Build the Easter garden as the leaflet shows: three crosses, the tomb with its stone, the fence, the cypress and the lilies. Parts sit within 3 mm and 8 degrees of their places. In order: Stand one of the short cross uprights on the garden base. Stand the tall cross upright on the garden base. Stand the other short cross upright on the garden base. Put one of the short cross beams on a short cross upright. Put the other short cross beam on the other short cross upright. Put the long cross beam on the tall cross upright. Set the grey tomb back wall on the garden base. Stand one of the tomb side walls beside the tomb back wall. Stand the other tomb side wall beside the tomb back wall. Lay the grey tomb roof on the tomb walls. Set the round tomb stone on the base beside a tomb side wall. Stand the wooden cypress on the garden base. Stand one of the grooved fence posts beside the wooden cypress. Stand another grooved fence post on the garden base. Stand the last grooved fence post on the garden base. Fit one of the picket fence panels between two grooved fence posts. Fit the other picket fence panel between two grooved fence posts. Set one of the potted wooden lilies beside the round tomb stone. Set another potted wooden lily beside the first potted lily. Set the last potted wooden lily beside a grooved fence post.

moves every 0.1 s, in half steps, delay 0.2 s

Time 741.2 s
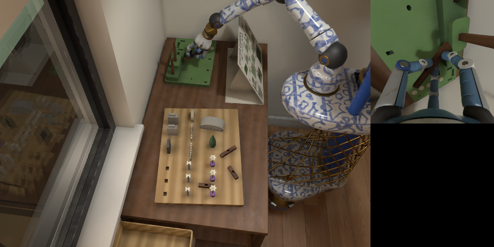C552 R504799593457590508441466573022t500492642i527516651m489514648e601701579

R502508464508472488500e490510498
R502508464507472486500e491512499
R503508466507472486500
R501508462506472489500
R501508462506472489500
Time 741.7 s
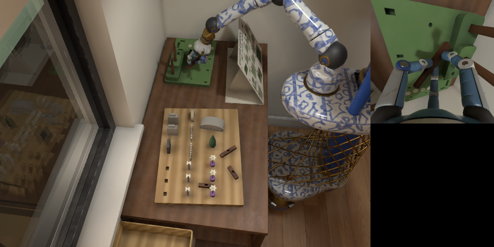C552 R504802583466594506421469552021t500492642i527516651m490513647e598703577

R504508464506472489500
R502508464504472490500
R502508464503472488500
R501508462503470488500
R501508462504470490500
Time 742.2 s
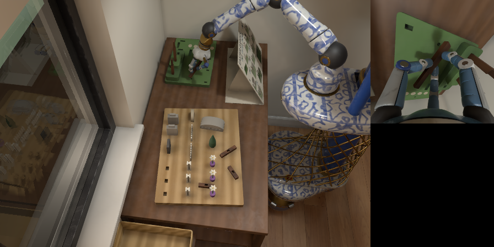C552 R506804574475597503407475528020t500493641i527516651m490513647e594705575

R504508464504470490500
R502508464502472488500
R502508464502472488500e485520496
R502508464501470491500
R504508464501470491500
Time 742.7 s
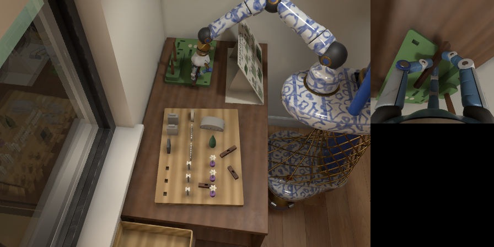C552 R506807564484599501401484501020t500493641i527516651m490513647e589708573

R502510464500470489500
R500510465500470489500
R501510462500470489500
R501510462499472492500
R502512464499472492500t500491507i489493498m497491499
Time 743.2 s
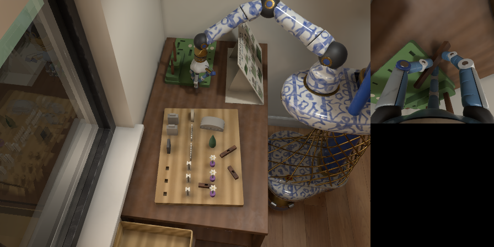C552 R507809554494600498404493474020t500493641i527516651m490513647e585713570

R502512469499474492500m496488498
R501512476498480494500t500491506i489493498m497488497
R503514486498488496500t500493504i489494497m499489496
R502508495t500499501i490494497m503494497
Rt500506497i489494496m507500498
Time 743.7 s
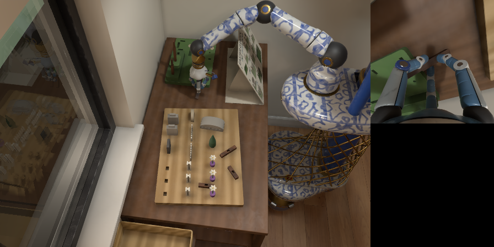C552 R508812546500600496412499453019t500481650i515509649m485502646e581717567

R500500500
Rt500512493i496498498m507510501
Rt500514492i497497499m509509501
Rt500516490i498498499m511508499
R500500500t500505497i500499500m505501499
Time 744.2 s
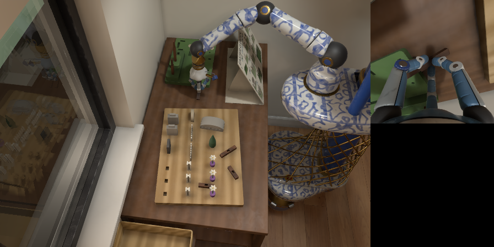C552 R508813546501600496412499452010t500485647i506504646m486509648e580718566

Rt500497502i501500500m498496499
Rt500494504i501500500m495494500
Ri501500500
Rt500497502
Rt500487501i507504500m493503499
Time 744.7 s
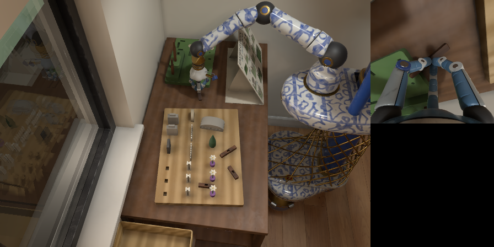C552 R508813546501600496412499452005t500488645i506504646m490508647e580718566

hold
Rt500490500i507504499m493504499
Ri507504499m492504501
Rt500498500i507504500
Ri509505501
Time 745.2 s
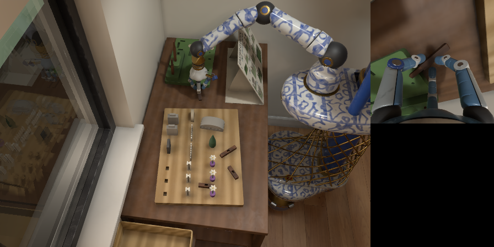C552 R508813546501600496412499452025t500475646i513508646m482511646e580718566

Ri510505501
Ri510505501
Ri507504500
Ri504503500
hold
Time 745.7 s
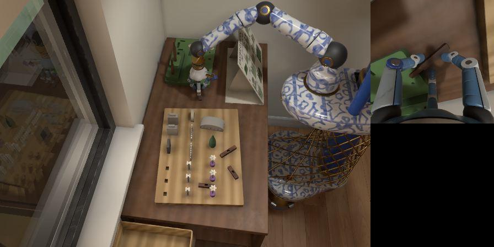C552 R508813546501600496412499452039t500474646i526515647m478513647e580718566

hold
Re498494494
Re494476476
R500500500e489462459
R501500497e488460451
Re487464449
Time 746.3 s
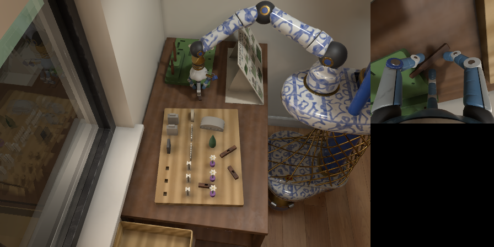C552 R508813546501600496412499452041t500474646i529517646m477513647e580716564

Re486470447
Re488474446
Re488480446
Re488484446
R500498500e489490455
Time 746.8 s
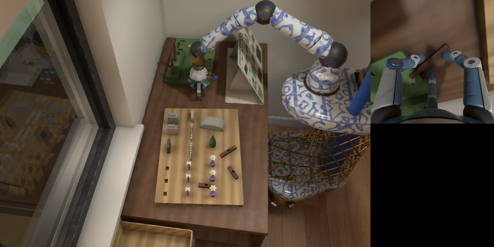C552 R508814546501600496412499452042t500474646i529517646m477513647e576707551

Re494496476
hold
hold
R501500502494500501500
R501500502487500501500
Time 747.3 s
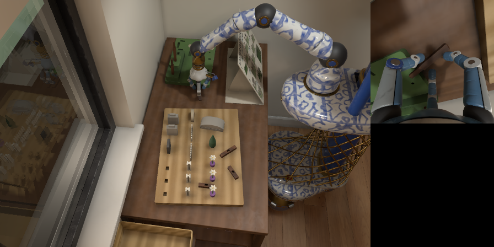C552 R508813546501600496412499452042t500474646i529517646m477513647e575704542

R500500504485500500500
R499500503483500501500
R501500502482500499500
R500500504480500500500
R500500504481500502500
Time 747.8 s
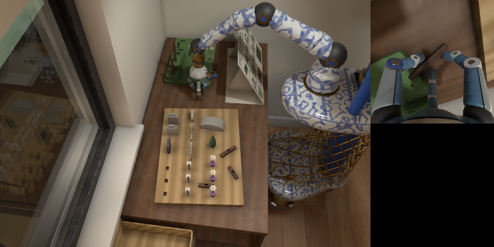C552 R508813546501599486412494453042t500474646i529517646m477513647e576706548

R501500506481500502500
R502500504481500502500
R499500503481500502500
R499500503483500501500
R502500504483500501500
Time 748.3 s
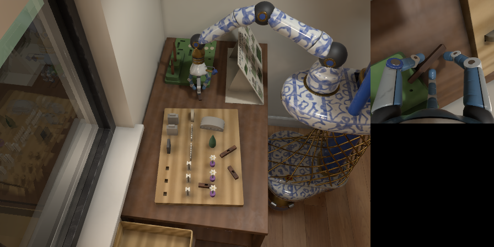C552 R508813546500595470412486454042t500474646i529517646m477513647e577711556

R502500504480500500500
R500500504480500500500
R499500503481500502500
R501500502483500501500
R502502504483500501500
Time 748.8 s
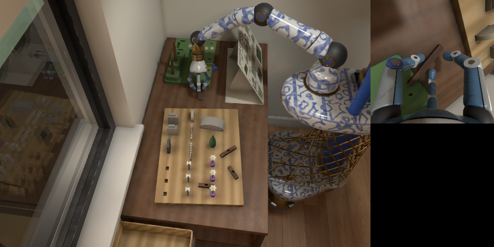C552 R508813547501589455412479457042t500474646i529517646m477513647e578718563

R500502504483500501500
R501510502487500499500
R501516502491502499500
R500520500
R502518499500500500500
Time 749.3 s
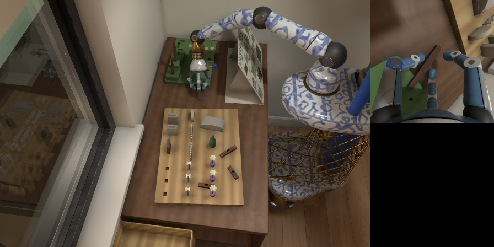C552 R508814547500582442412473461042t500474646i529517646m477513647e579725567

hold
R500502500
hold
hold
hold
R500498500
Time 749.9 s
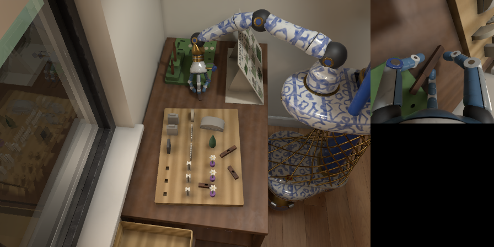C552 R508817547500581441412472461042t500474646i529517646m477513647e578728567

R500496500
hold
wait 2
Rt500511501m507496501
hold
Rt500510500m508496500
